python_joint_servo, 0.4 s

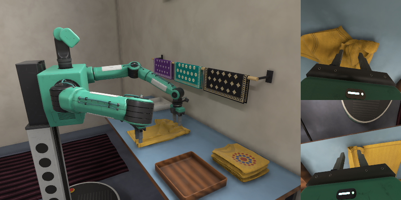R joints 91 43 -110 127 -102 73 -108, 425 -154 56, 0 1 -100, -25 97 1, 40. L joints 95 2 -121 56 112 -68 63, 718 2 58, 0 0 -100, 25 -97 0, 50. Torso joints 615. Base. Camera 277 -1190 637, 20 93 -31, 98 -22 -3
right.servo_j([1.582, 0.747, -1.922, 2.219, -1.776, 1.282, -1.891])
right.gripper.move(0.040)
left.servo_j([1.659, 0.042, -2.106, 0.986, 1.956, -1.184, 1.094])
left.gripper.move(0.050)
torso.move(0.615)
base.move(0.000, 0.000, 0.000)

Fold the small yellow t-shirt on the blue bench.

right.servo_j([1.634, 0.757, -1.876, 2.219, -1.692, 1.323, -1.922])
right.gripper.move(0.043)
left.servo_j([1.708, 0.081, -2.082, 1.043, 1.957, -1.220, 1.106])
